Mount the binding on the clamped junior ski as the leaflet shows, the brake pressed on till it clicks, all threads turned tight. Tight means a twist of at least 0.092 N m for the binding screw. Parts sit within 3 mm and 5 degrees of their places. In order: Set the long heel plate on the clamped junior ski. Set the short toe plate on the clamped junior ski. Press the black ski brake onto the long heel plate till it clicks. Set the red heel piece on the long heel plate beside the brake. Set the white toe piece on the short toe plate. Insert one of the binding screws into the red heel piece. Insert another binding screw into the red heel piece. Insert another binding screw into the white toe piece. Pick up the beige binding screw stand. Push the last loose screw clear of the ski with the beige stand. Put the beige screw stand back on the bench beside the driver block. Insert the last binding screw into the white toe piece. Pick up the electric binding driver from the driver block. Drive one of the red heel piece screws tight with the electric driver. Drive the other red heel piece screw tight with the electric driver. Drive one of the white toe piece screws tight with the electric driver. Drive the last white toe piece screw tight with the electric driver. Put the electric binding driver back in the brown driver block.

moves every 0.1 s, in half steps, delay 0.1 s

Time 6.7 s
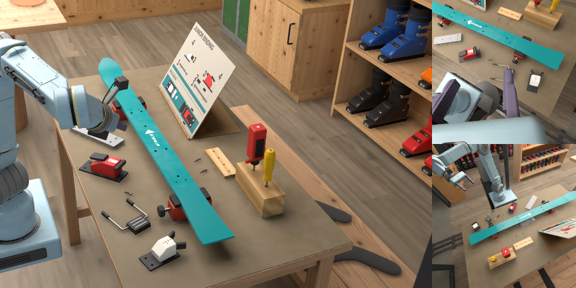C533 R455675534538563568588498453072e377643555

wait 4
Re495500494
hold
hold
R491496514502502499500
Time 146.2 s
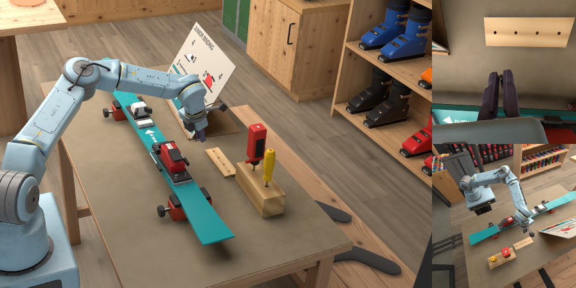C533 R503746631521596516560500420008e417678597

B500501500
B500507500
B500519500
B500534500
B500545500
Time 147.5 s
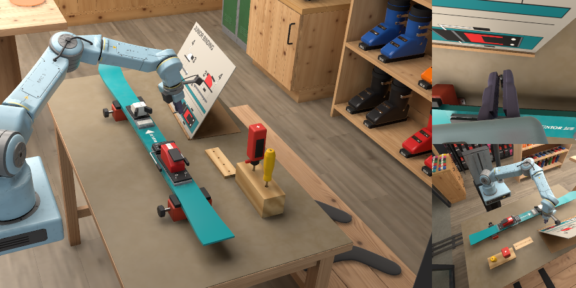C533 R481746678522596515560499420008e396678643

hold
hold
hold
hold
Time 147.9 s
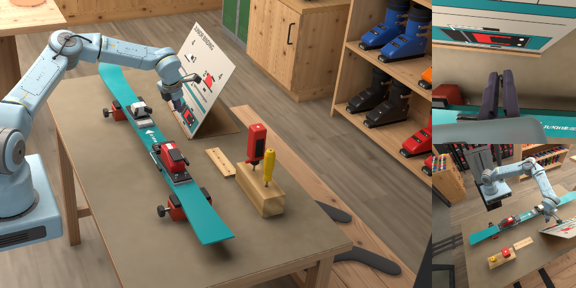C533 R481746678521596516560500420008e395678644

hold
hold
R500482500
R495466494500504500500
R478464471500516500500
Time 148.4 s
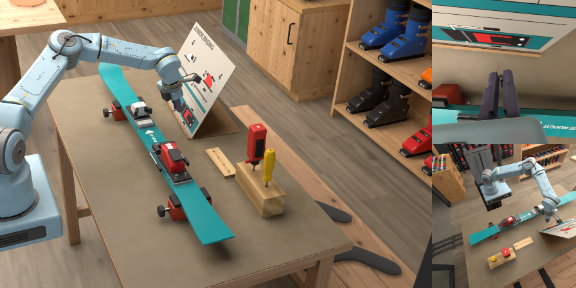C533 R481744678522596516560500420008e394676644

R458472447500532500500
R442484426500546500500
R431496412498554501500
R427504405498556501500
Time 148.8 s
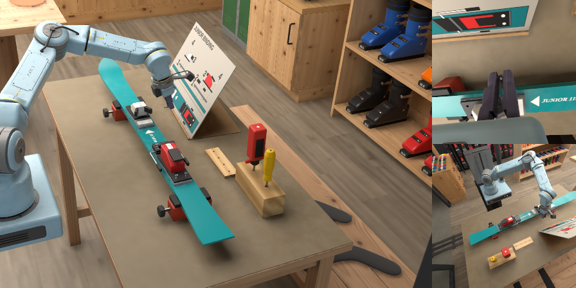C533 R471739666525596510537500407008e379669644

R424502402498558501500
R425502404498558501500
R425504404498560501500
R423502403498558501500
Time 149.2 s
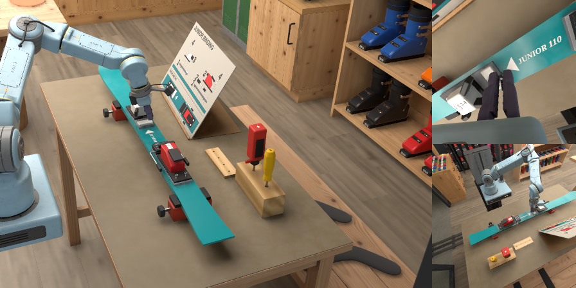C533 R456739645526596499495500400008e362666642

R425502404498558501500
R427502405500558500500
R425506406500556500500
R429524411498552501500
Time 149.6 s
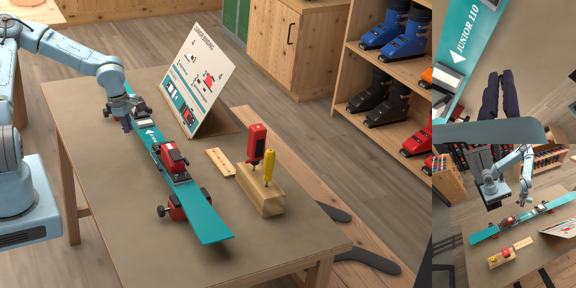C533 R439739624524597489454501411008e349663639

R438546424498546501500
R462564453498530501500
R482574476498516501500
R496566491
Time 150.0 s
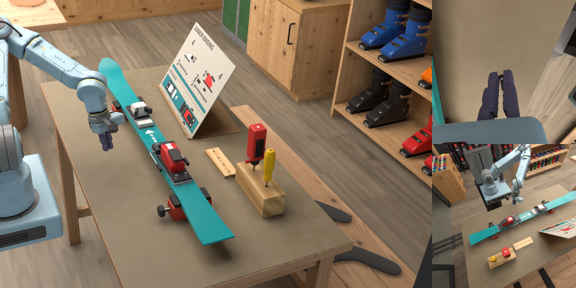C533 R428750611519597482431500427008e348669641

R499546498
R498522501
hold
hold
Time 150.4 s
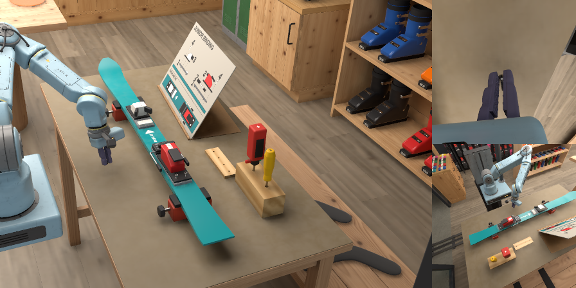C533 R428758610518597482430500428008e349673643

hold
hold
R500510500
R500522500e511504504
R500526500e515500504
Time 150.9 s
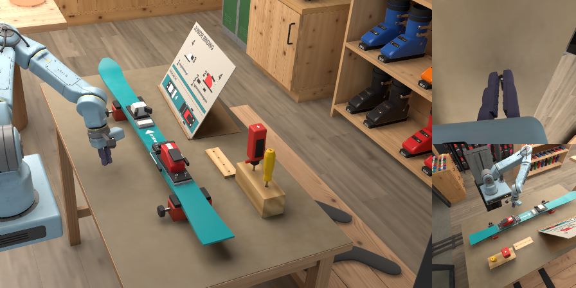C533 R428760610518597482430499428008e350674643

R500522500e514498502
R500516500
R500510500
R500508500
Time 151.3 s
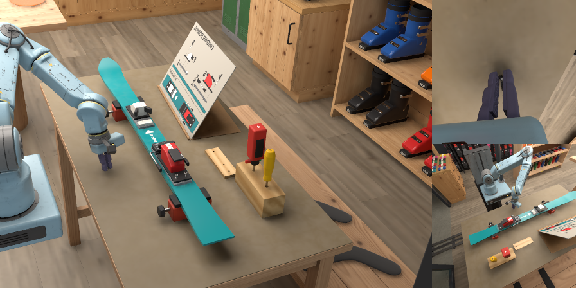C533 R428764610518597482430499428008e352674644

R500508500
R500506500
R500504500
R500504500
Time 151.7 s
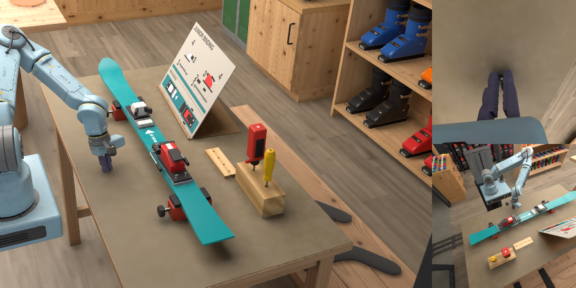C533 R428766610519597482430500428008e352675644

R500504500500500500513
hold
hold
hold
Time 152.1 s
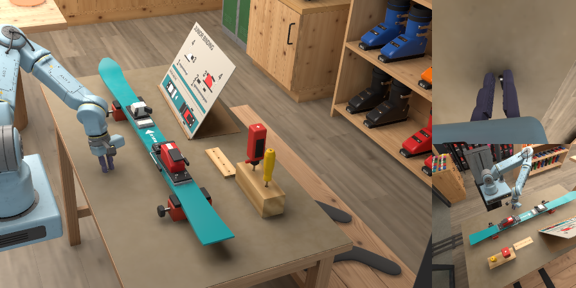C533 R428766610519597482430500428021e352675644

R500502500
R498490497501500502500
R495476494505500504500
R494476495518500517500
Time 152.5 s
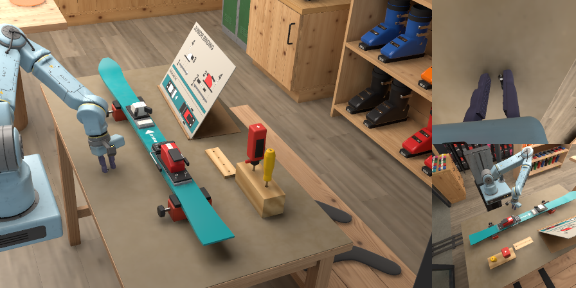C533 R428764610518597482430500428021e353672643

R495484496528500531500
R500490500538498541500
R498488501544498545500
R497488500542498543500
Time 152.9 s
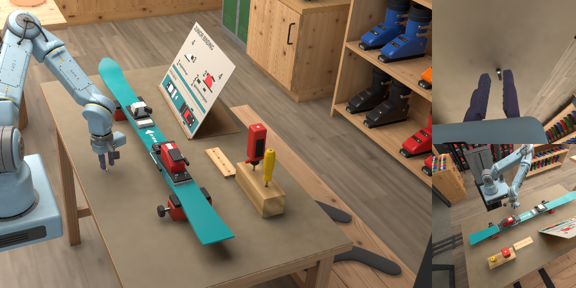C533 R426761609490599509431500428021e378658639

R497488500537498540500
R498490501530500530500
R501492502521500522500
R500496500511500512500
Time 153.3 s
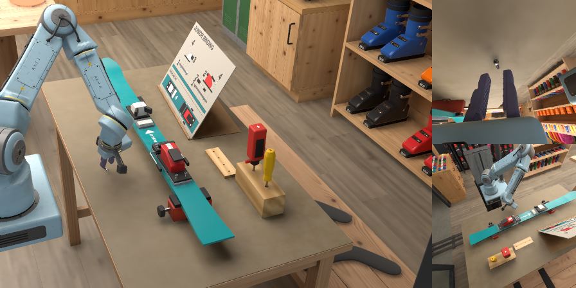C533 R426759609470591528432500427021e400653631

hold
hold
hold
R498506504500510500500
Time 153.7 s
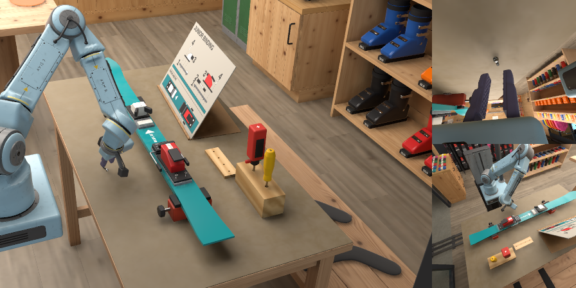C533 R426758609467589531432500427021e402653631

R497512510500518500500
R498522507501516502500
R500526503500510500500
R501522502
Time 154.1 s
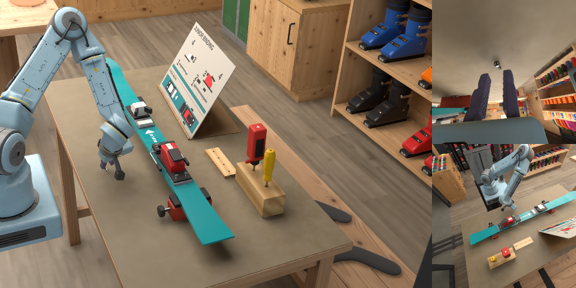C533 R426763611470589534424500435021e403656632

R500512503500502500500
R500510500
R500508500
R500506500
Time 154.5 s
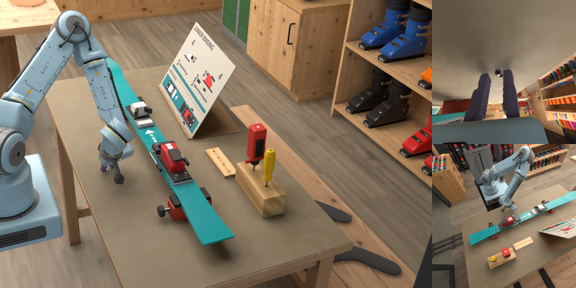C533 R426765611470589535424500435021e405658633

R500504500
R500506500
hold
R500508500
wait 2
R503504500
R504500502
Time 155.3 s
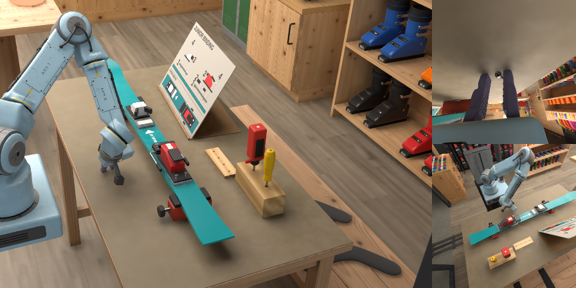C533 R426765611470589535424500435021e405658633

R505500504
hold
R501500502
R500502500500500500479
